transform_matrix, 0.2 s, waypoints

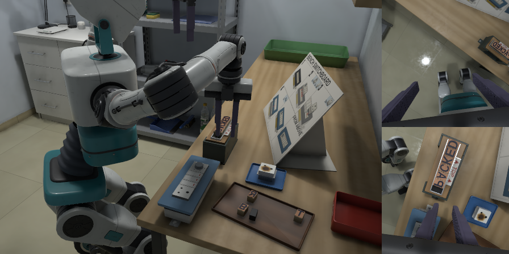R 357 -313 129, 1 0 -100, 85 -53 0, 33. L 367 69 340, 0 0 -100, 0 -100 0, 128. Base. Camera -47 -1021 595, 33 81 -49, 93 -38 1
right matrix: 0.530 0.848 0.006 0.357 0.848 -0.530 0.004 -0.313 0.007 0.002 -1.000 0.129; gripper: 0.033
left matrix: 1.000 0.001 0.000 0.367 0.001 -1.000 -0.002 0.069 0.000 0.002 -1.000 0.340; gripper: 0.128
base: 0.000 0.000 0.000

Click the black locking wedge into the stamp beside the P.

right matrix: 0.318 0.948 0.002 0.352 0.948 -0.318 -0.003 -0.363 -0.002 0.003 -1.000 0.129; gripper: 0.036
left matrix: 1.000 0.001 0.001 0.367 0.001 -1.000 -0.001 0.069 0.001 0.001 -1.000 0.340
